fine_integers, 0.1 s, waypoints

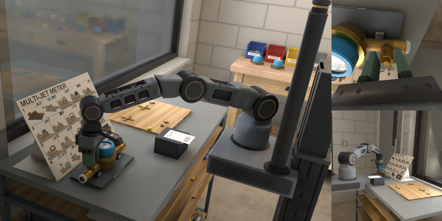R 531 429 88, 0 0 -100, -27 96 0, 32. Base. Camera -25 1240 694, 32 -87 -38, -92 -39 10
53053,42870,8758,-4288,31107,-9,3236,0,0,0

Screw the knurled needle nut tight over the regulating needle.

53060,42907,8749,-4349,31098,-5,3334,-3,1,-3
